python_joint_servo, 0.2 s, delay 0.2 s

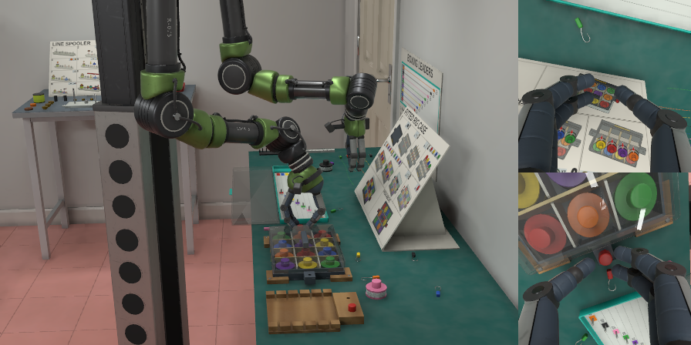R joints -51 -11 89 -33 -60 -118, 314 -7 41, -8 -5 -100, -100 0 8, 20, tips 0 -20 145, 12 19 147, -12 15 146. L joints -6 -3 93 -37 -107 -69, 417 251 122, 0 0 -100, -36 93 0, 23, tips 0 21 145, 12 -20 147, -12 -20 146. Torso joints 814. Base. Camera 611 -1600 721, -23 92 -32, 97 24 -3
right.servo_j([-0.892, -0.199, 1.550, -0.579, -1.043, -2.053])
right.gripper.move(0.020)
right.move_thumb(0.000, -0.020, 0.145)
right.move_index(0.012, 0.019, 0.147)
right.move_middle(-0.012, 0.015, 0.146)
left.servo_j([-0.099, -0.047, 1.629, -0.645, -1.873, -1.211])
left.gripper.move(0.023)
left.move_thumb(0.000, 0.021, 0.145)
left.move_index(0.012, -0.020, 0.147)
left.move_middle(-0.012, -0.020, 0.146)
torso.move(0.814)
base.move(0.000, 0.000, 0.000)

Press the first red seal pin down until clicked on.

right.servo_j([-0.909, -0.242, 1.621, -0.616, -1.029, -2.014])
right.gripper.move(0.021)
right.move_thumb(0.000, -0.020, 0.146)
right.move_middle(-0.012, 0.018, 0.146)
left.move_thumb(0.000, 0.020, 0.145)
left.move_index(0.012, -0.019, 0.147)
